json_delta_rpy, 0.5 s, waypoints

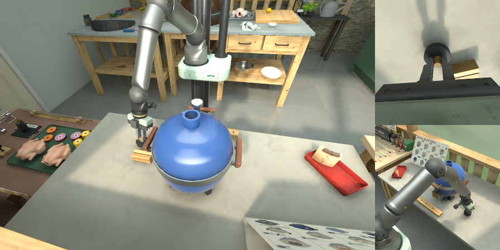R 625 -144 46, 25 -7 -97, 26 96 0, 17. Base. Camera 1109 236 644, -70 -21 -68, -25 97 -4

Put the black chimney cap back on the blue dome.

{"arm": {"position": {"x": 19.3, "y": 61.2, "z": 170.0}, "rotation": {"roll": -0.1, "pitch": -2.3, "yaw": 3.3}, "grip": 0.00}}
